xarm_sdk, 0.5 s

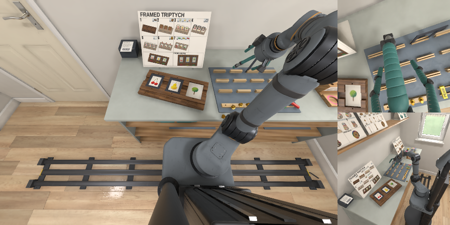R 577 -252 121, 53 2 -84, 37 -90 22, 113. Base. Camera 4 171 564, 46 1 -89, 3 -100 0
arm.set_servo_cartesian([577.4, -252.5, 120.8, 165.4, -29.2, 29.9])
arm.set_gripper_position(750)
base.move(0.0, 0.0, 0.0)

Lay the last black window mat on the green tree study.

arm.set_servo_cartesian([600.2, -359.4, 127.1, 151.8, -40.0, 41.1])
base.move(0.0, 0.2, 0.0)
